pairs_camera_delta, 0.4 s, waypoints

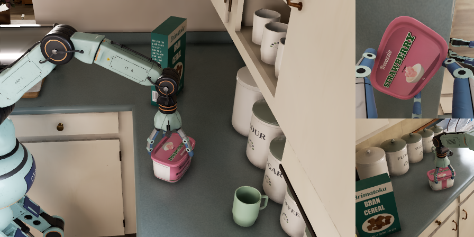R -36 97 1438, -2 84 54, -89 -26 37, 129, tips 0 -90 143, 51 38 149, -50 38 148. Camera 971, 3 -83 -56

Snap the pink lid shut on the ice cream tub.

position x=+0 y=+1 z=+1 rotation rx=+0.7 ry=-0.9 rz=+1.2 grip=+14 thumb thumb_x=+0 thumb_y=-12 thumb_z=-9 index index_x=+29 index_y=+11 index_z=-9 middle middle_x=-30 middle_y=+11 middle_z=-9
